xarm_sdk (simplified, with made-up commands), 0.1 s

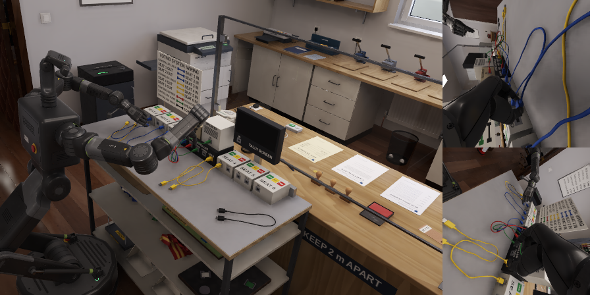R 506 -397 1073, 34 0 -94, 0 100 0, 20, tips 15 22 124, 15 72 125, 6 43 74, -10 40 66, -22 39 60. L 581 122 914, 70 -7 -71, 8 100 -1, 3, tips 15 -33 124, 16 -59 125, 7 -45 63, -10 -42 56, -22 -42 51. Base. Camera -505 -1617 1941, 61 62 -49, 74 -66 9
right.set_servo_cartesian([505.5, -396.9, 1073.1, 179.9, 20.0, 179.8])
right.set_gripper_position(178)
right.move_thumb(15.4, 22.2, 124.1)
right.move_index(14.9, 71.6, 125.3)
right.move_middle(6.2, 43.0, 73.6)
right.move_ring(-9.6, 40.2, 65.8)
right.move_little(-21.7, 38.8, 59.6)
left.set_servo_cartesian([580.6, 121.9, 914.5, -178.8, 44.5, 176.0])
left.set_gripper_position(30)
left.move_thumb(14.9, -33.5, 124.0)
left.move_index(15.7, -58.9, 125.1)
left.move_middle(6.9, -44.8, 62.6)
left.move_ring(-10.1, -41.9, 56.2)
left.move_little(-21.8, -41.6, 51.0)
base.move(0.0, 0.0, 0.0)

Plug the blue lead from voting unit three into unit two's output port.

right.set_servo_cartesian([506.1, -397.5, 1072.4, 179.9, 20.0, 179.8])
right.set_gripper_position(173)
right.move_thumb(15.1, 22.2, 124.4)
right.move_index(14.7, 71.0, 125.4)
right.move_middle(6.1, 43.2, 73.9)
right.move_ring(-9.6, 40.1, 65.9)
right.move_little(-21.4, 38.9, 59.1)
left.set_servo_cartesian([608.1, 123.8, 908.2, -178.5, 44.4, 180.7])
left.set_gripper_position(0)
left.move_thumb(16.3, -49.9, 118.1)
left.move_index(18.2, -42.8, 119.1)
left.move_middle(6.9, -44.8, 62.5)
left.move_ring(-10.5, -41.4, 56.8)
left.move_little(-21.3, -41.1, 51.3)
